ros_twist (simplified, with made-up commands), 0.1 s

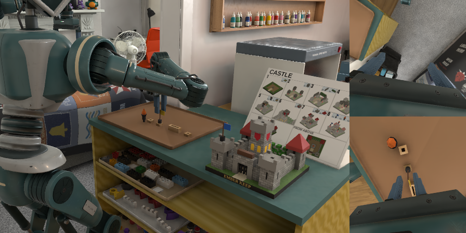R 408 -273 878, -1 -1 -100, 93 -36 0, 27. L 478 233 1102, 0 0 -100, 0 100 0, 110. Base. Camera -820 -830 1322, 88 35 -33, 38 -93 2

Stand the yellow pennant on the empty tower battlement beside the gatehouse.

right_twist: {linear: {x: 0.008, y: 0.001, z: -0.047}, angular: {x: 0.00, y: 0.00, z: 0.00}}
right_gripper: {position: 0.027}
left_twist: {linear: {x: 0.000, y: 0.000, z: 0.000}, angular: {x: 0.00, y: 0.00, z: 0.00}}
left_gripper: {position: 0.110}
cmd_vel: {linear: {x: 0.000, y: 0.000}, angular: {z: 0.00}}
